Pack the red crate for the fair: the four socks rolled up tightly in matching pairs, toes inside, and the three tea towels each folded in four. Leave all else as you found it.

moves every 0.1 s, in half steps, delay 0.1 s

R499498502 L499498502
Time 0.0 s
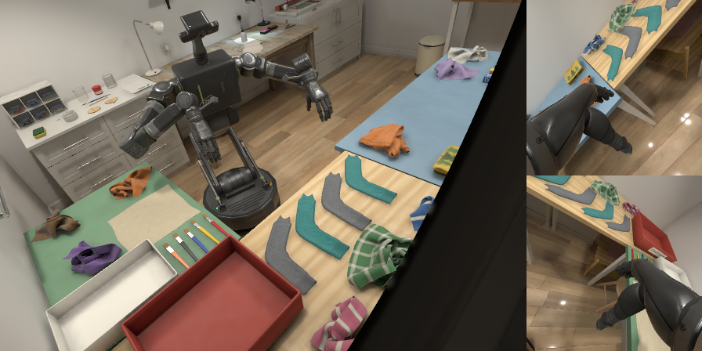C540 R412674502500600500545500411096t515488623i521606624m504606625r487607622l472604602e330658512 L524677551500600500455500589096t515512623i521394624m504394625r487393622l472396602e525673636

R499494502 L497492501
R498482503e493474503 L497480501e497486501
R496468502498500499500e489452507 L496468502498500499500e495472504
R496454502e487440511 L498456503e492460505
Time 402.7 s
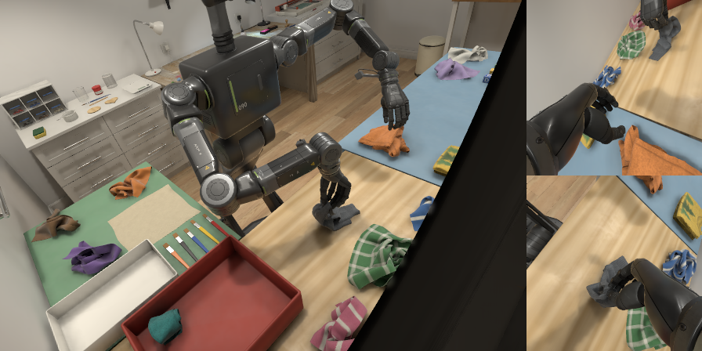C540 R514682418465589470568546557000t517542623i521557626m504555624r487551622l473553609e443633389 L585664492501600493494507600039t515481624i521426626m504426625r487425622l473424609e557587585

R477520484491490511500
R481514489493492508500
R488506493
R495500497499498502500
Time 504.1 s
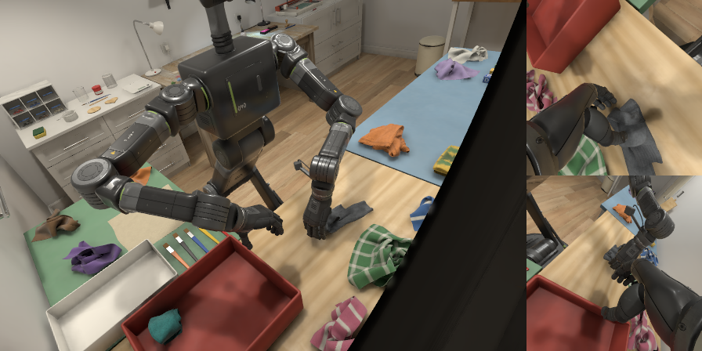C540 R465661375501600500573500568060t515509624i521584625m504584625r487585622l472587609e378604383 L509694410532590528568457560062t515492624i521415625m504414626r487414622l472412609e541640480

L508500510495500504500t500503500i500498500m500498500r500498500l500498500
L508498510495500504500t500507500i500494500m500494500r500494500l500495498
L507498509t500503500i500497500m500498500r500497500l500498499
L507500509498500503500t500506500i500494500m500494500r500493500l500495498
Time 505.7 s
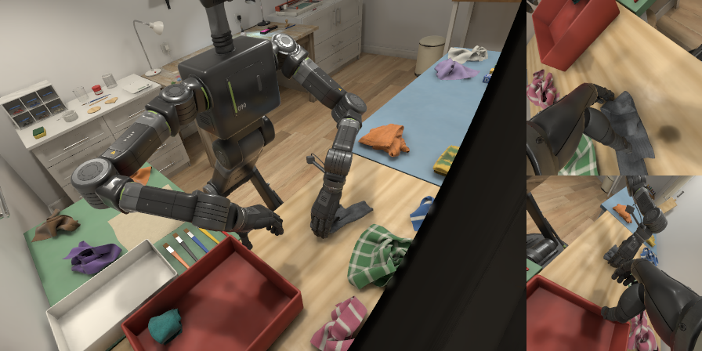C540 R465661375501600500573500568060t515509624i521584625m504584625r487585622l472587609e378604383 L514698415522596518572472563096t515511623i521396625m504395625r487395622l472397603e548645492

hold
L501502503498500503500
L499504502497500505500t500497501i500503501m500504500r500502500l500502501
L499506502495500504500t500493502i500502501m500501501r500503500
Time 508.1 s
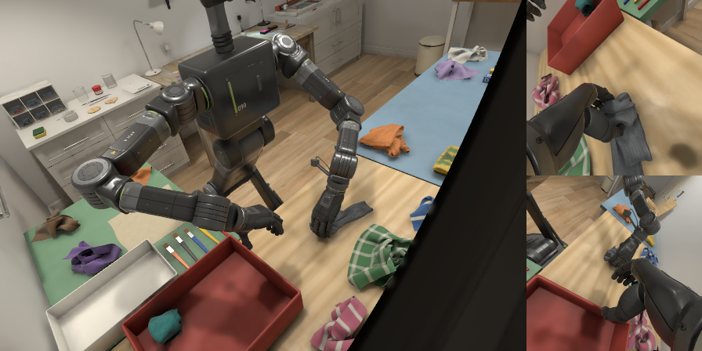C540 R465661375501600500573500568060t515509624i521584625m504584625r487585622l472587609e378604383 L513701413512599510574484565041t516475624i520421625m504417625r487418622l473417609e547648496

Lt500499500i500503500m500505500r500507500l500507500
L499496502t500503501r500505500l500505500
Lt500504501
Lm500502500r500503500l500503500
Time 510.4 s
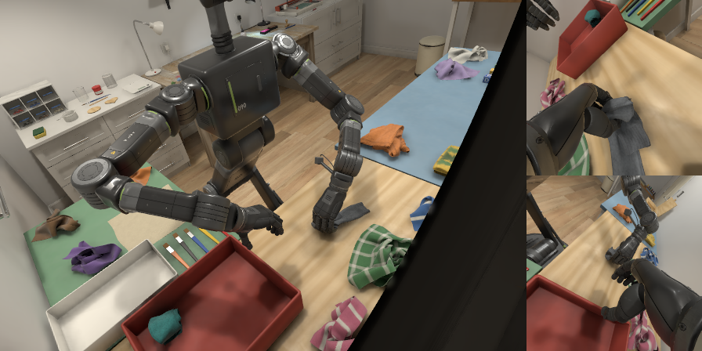C540 R465661375501600500573500568060t515509624i521584625m504584625r487585622l472587609e378604383 L513700413502600502576498565012t516463623i520436625m504435625r487438622l472436609e548650501

L504490505477502526500t500502500
L507492504478502529500i500499500
L508492507479502527500t500501500
L509492508479502527500t500501501
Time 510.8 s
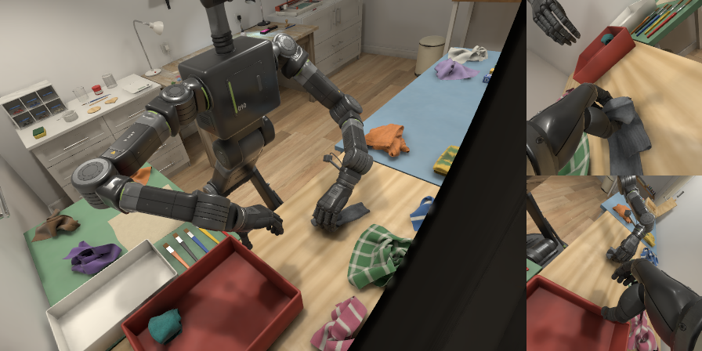C540 R465661375501600500573500568060t515509624i521584625m504584625r487585622l472587609e378604383 L513698413483597486575522562015t516466623i521436625m504435625r487439622l472437609e548654509

L508494507477502526500i500499501
L508496507477502526500
L509496508479504527500
L509496508479504527500i500501500m500500501r500501500l500501500
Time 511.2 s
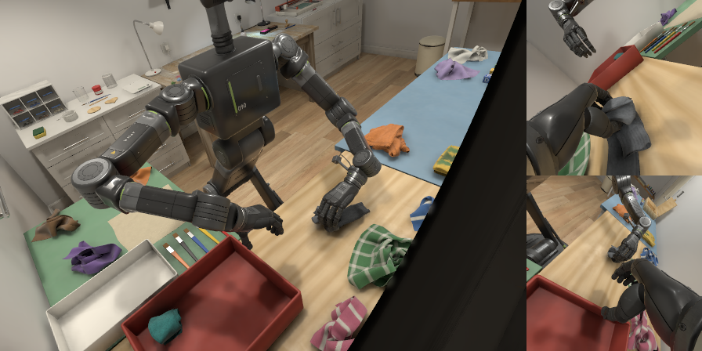C540 R465661375501600500573500568060t515509624i521584625m504584625r487585622l472587609e378604383 L514697413464589471569546556017t515467624i521434625m504435625r488440622l472437609e544660515

L509498508479504527500
L509500508479504527500
L510500506480502525500m500501500r500501500l500501500
L509502508481502524500i500501500
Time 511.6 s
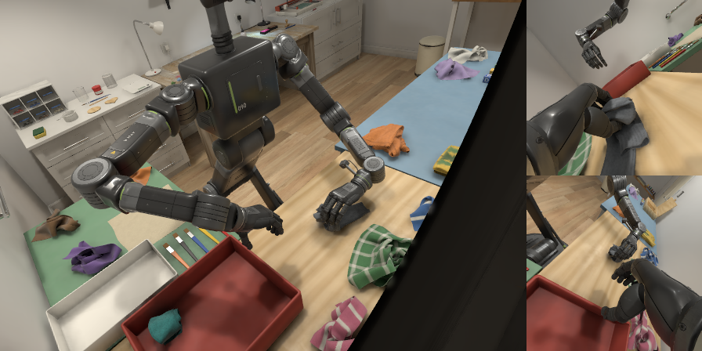C540 R465661375501600500573500568060t515509624i521584625m504584625r487585622l472587609e378604383 L515696414447574460559567545017t515467624i521435626m504435626r488440622l472438609e539664515

L508500507486502520500t500499500
L504500505490502513500
L502500504496502507500
L502498501498500503500i500501500m500501500r500501500l500501500
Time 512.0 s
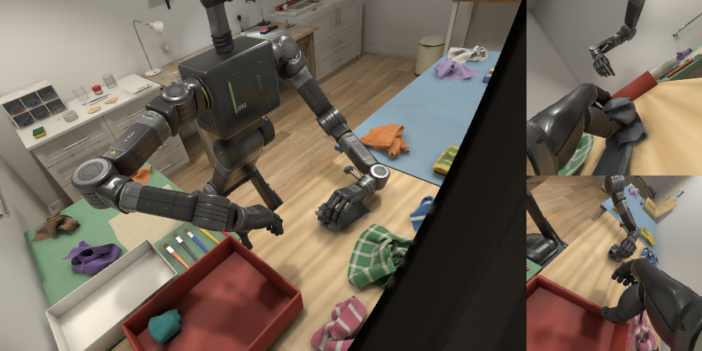C540 R465661375501600500573500568060t515509624i521584625m504584625r487585622l472587609e378604383 L516696415437561453549579536016t515467624i521436626m504436625r488441622l472439609e535665512

hold
hold
Lt500499500
hold
L501498505504500493500t499500500r500499500l500499500
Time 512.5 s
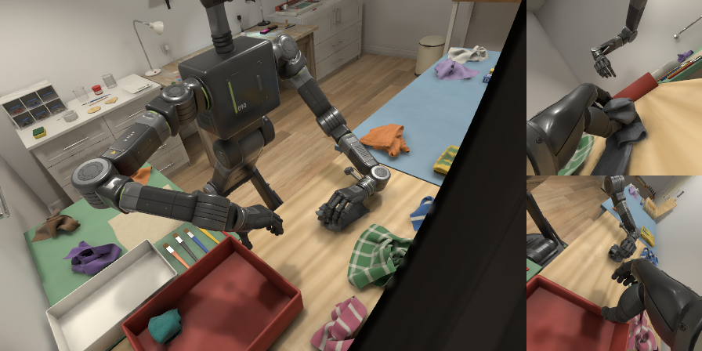C540 R465661375501600500573500568060t515509624i521584625m504584625r487585622l472587609e378604383 L517696415436560452548580536015t515466625i521436626m504436626r488442622l472440609e535665511

L505496508511500486500t500504500i500498500m500498500r500495500l500495500
L508496507515500479500t500507500i500496500m500496500r500491500l500491500e531486519
L508494507517500475500t500507500r500491500l500491500
L508494507516500477500
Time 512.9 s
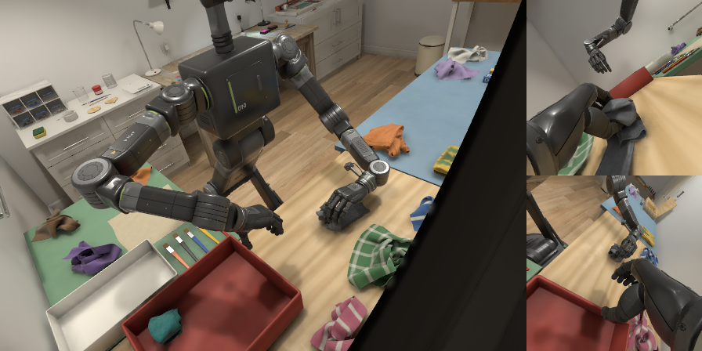C540 R465661375501600500573500568060t515509624i521584625m504584625r487585622l472587609e378604383 L518696416443571458557571542022t515471625i521434626m504434626r488436622l472434609e538664514

L506496506515500479500
L504496505514500480500
L504496505514500480500r500501500l501501500
L502498504514500480500t500503500i500497500m500497500r500497500l501497500
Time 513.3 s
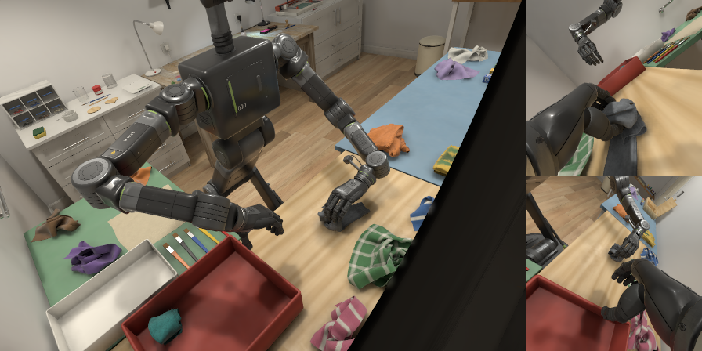C540 R465661375501600500573500568060t515509624i521584625m504584625r487585622l472587609e378604383 L519696417455583467567556549026t515474625i521433626m504432626r487432622l472430609e544660517

L502496504515500479500
L502496504515500479500t500503500l500497500
L502494504515500479500
L502496504516500477500
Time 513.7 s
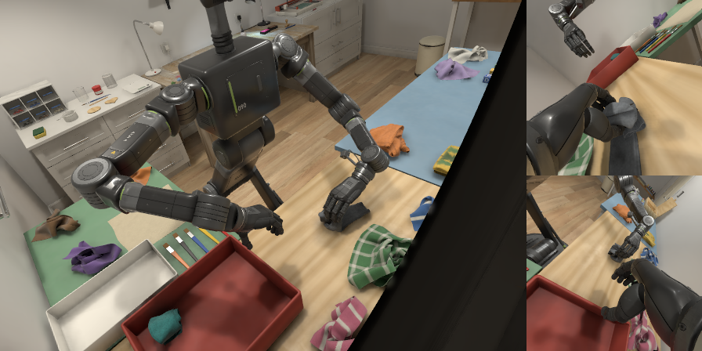C540 R465661375501600500573500568060t515509624i521584625m504584625r487585622l472587609e378604383 L520696418469592477574539555032t515477625i521430626m504430626r487429622l473427609e548657516

L501496503517500475500
L501494503519500476500
L499494502519500476500
L499494502518502474500t500503500i500496500m500496500r500497500l500496500
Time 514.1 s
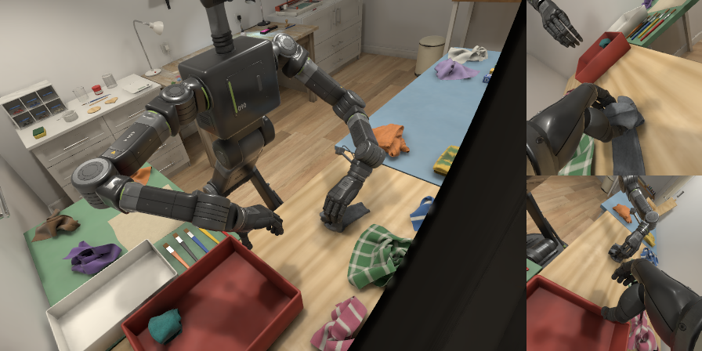C540 R465661375501600500573500568060t515509624i521584625m504584625r487585622l472587609e378604383 L521696418486598490579518558032t515477625i521430626m504429626r487429622l473427609e552652512

L499494502518502474500
L499494502518500474500l500497500
L497496501518500474500t501500500i500501500m500501500r500500499l500501500e505472461
L497496501518500474500t500503500i500498500m500498500r500497500l500498500
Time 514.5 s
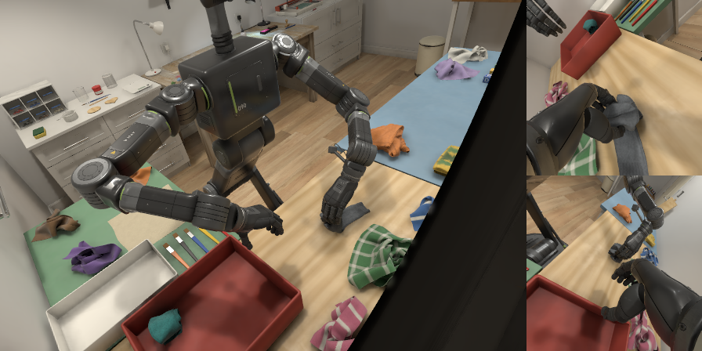C540 R465661375501600500573500568060t515509624i521584625m504584625r487585622l472587609e378604383 L522695419505600503581494559039t515480625i521426626m504426626r487426622l473423609e554647506

L497494501517500475500r500497500
L497494501517500475500l500497500
L497496501517500475500
L499496502513500482500
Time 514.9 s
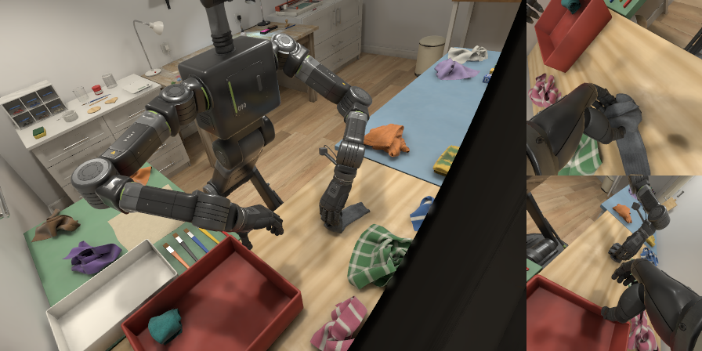C540 R465661375501600500573500568060t515509624i521584625m504584625r487585622l472587609e378604383 L522695419523596516577471557043t515482625i521424626m504424626r487423622l473421609e554641497

hold
L501496503501500498500
L501498503
hold
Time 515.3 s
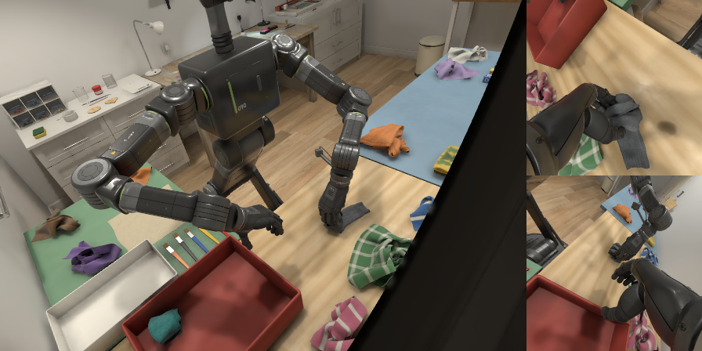C540 R465661375501600500573500568060t515509624i521584625m504584625r487585622l472587609e378604383 L522694419529593521575464555043t515482625i521424626m504424626r487423622l472421609e552640493

hold
hold
L501492505497500505500
L504486512491500511500
L509480517488500516500
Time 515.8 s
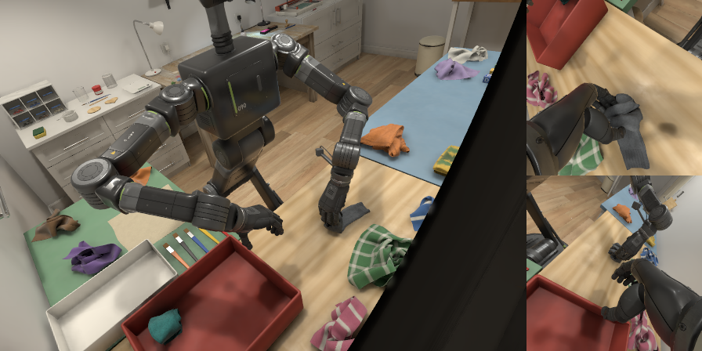C540 R465661375501600500573500568060t515509624i521584625m504584625r487585622l472587609e378604383 L522693419527594519576467556043t515482625i521424626m504424626r487423622l472421609e553640494

L509476520485500521500
L509480520483500525500
L511488521482500526500
L513494522481500528500
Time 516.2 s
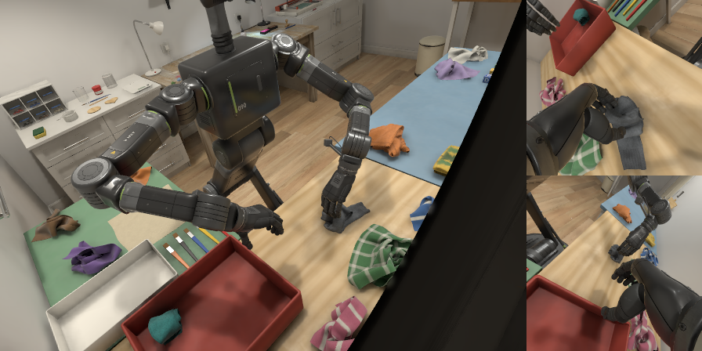C540 R465661375501600500573500568060t515509624i521584625m504584625r487585622l472587609e378604383 L523690422511599508580486558043t515482625i521424626m504424626r487423622l472421609e557642503

L513498522481500528500
L513500522479500527500
L513500522479500527500
L511500521482500526500
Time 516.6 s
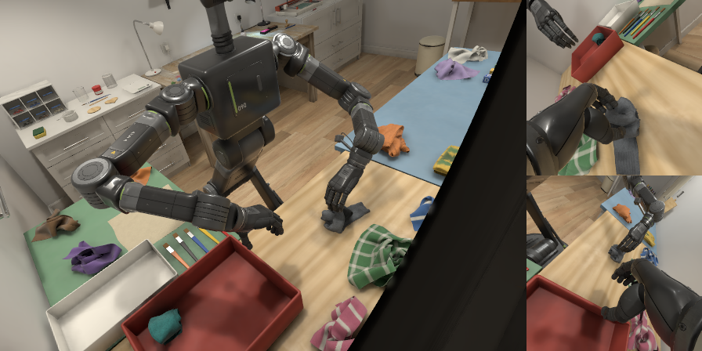C540 R465661375501600500573500568060t515509624i521584625m504584625r487585622l472587609e378604383 L525689426491599493580511558043t515482625i521424626m504424626r487423622l472421609e558646516

L511502521482500526500
L510504518481500528500
L508504514481500528500
L506504513480498525500
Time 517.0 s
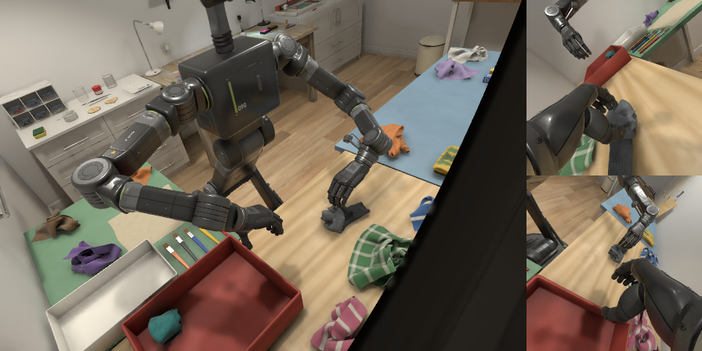C540 R465661375501600500573500568060t515509624i521584625m504584625r487585622l472587609e378604383 L527690429472594479576535555043t515482625i521424626m504424626r487423622l472421609e556651525

L504506512480498525500
L505508510481500528500
L502510508481502528500e476522504
L501512505481500524500
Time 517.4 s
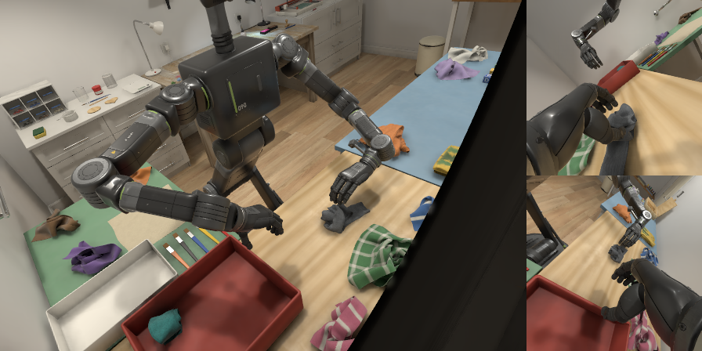C540 R465661375501600500573500568060t515509624i521584625m504584625r487585622l472587609e378604383 L527691430454582466566557549043t515482625i521424626m504424626r487423622l472421609e550657530

L503512507485500521500
L501508505488500516500
L500506504491500511500
L501502503496500507500
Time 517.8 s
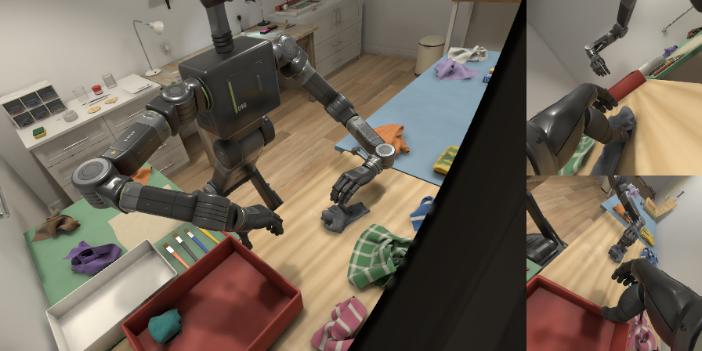C540 R465661375501600500573500568060t515509624i521584625m504584625r487585622l472587609e378604383 L527693431444571458557570542043t515482625i521424626m504424626r487423622l472421609e546661529

hold
hold
L499500502
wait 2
L502500497502504497500
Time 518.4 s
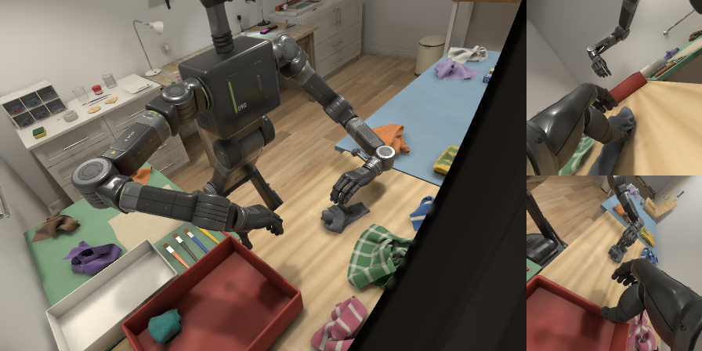C540 R465661375501600499573500568060t515509624i521584625m504584625r487585622l472587609e378604383 L527693431442569457556572541043t515482625i521424626m504424626r487423622l472421609e545662528

L503502490504510493500
L504502486504512493500
L503504488504512493500
L503504488505510491500
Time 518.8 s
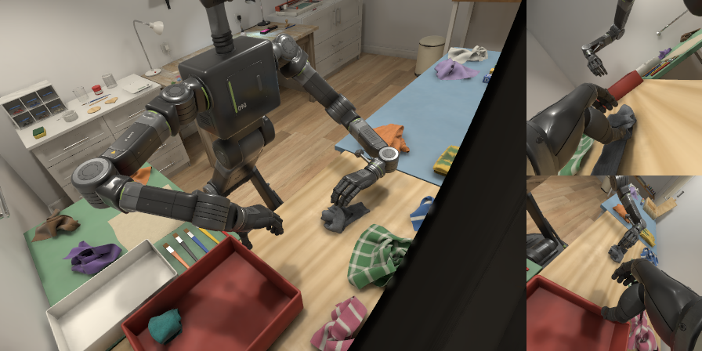C540 R465661375501600499573500568060t515509624i521584625m504584625r487585622l472587609e378604383 L527694429442573463561569539043t515482625i521424626m504424626r487423622l472421609e546660524

L503502488505510491500t500496500i500504500m500504500r500503500l500502500
L500502493t500495499i500503499m500502499r500507500l500507500
L497502498t501490498i500505499m500503499r500507500l500507500
L496502500501500498500t500496500i500504500m500504500r500503500l500503500
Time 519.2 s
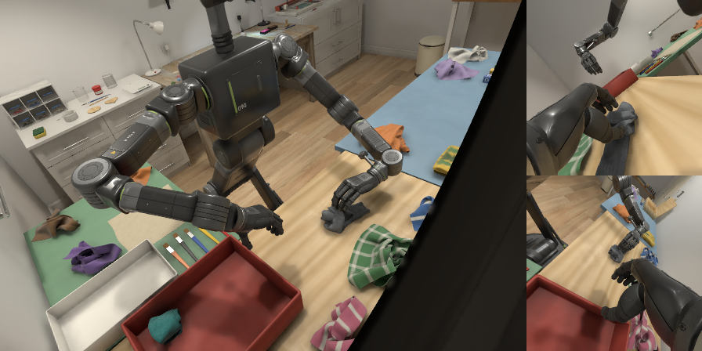C540 R465661375501600500573500568060t515509624i521584625m504584625r487585622l472587609e378604383 L527695426443576468566565537037t515479624i521427625m504426625r487428622l472425609e547658517

L494502499500500496500t500498500i500502500m500501500r500503500l500504500
L496502500t500502501m500501500l500502500
L495504501t500497500i500505500m500505500r500505500l500505500
Li500504500m500504500r500505500l500505500
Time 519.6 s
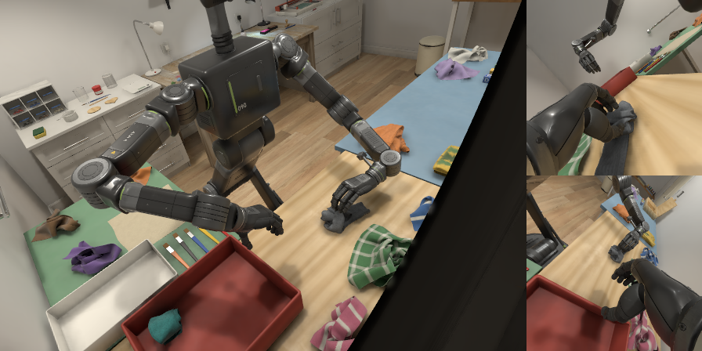C540 R465661375501600500573500568060t515509624i521584625m504584625r487585622l472587609e378604383 L526696426445577469568563538032t515476624i521430625m504428625r487431622l472430609e547658517

L497500501t500496500i500506500m500506500r500505500l500505500
L499500502501500498500t500497500i500504500m500505500r500505500l500505500
L499500502t500497500i500504500r500505500l500506500
L502502504496500507500t500497500i500504500m500505500r500506500l500506500
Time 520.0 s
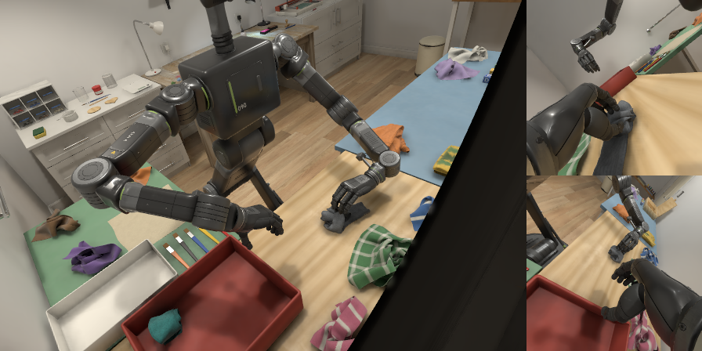C540 R465661375501600500573500568060t515509624i521584625m504584625r487585622l472587609e378604383 L526697426446578469568563538021t515472624i521436625m504435625r487438622l472436609e547658517

L504502505491500515500t500496500i500504500m500505500r500506500l500506500
L502502504493500512500t500496500i500504500m500505500r500506500l500506500
Lt499496500i500504500m500505500r500506500l500506500
Lt499496500i500505500m500505500r500506500l501506500
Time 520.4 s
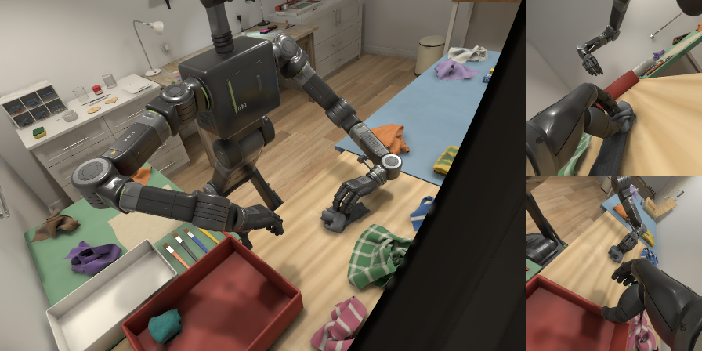C540 R465661375501600500573500568060t515509624i521584625m504584625r487585622l472587609e378604383 L526697426440573466563569535012t516468624i521441625m504441625r487445622l472443609e545659516

Lt500496500i500505500m500505500r500506500l501506500
Lt500495500i500505500m500505500r500506500l500505500
Lt500495500i500505500m500505500
L501496503502498497500t500495500i500505500m500505500
